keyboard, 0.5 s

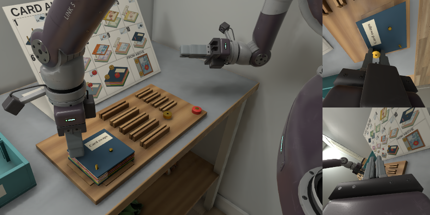R 87 301 702, -100 0 -9, -6 70 71, 8. L -153 393 389, 0 100 0, 33 0 -94, 22. Base. Camera 450, 4 59 81, 100 -7 0

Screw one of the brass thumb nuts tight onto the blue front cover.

L> e33 x9
